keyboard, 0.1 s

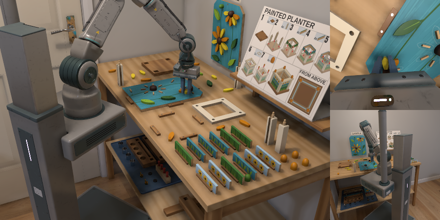R 92 706 1478, 0 100 0, -91 0 41, 18. Base. Camera 739, 0 48 88, 100 1 0

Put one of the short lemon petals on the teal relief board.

> f2 x18
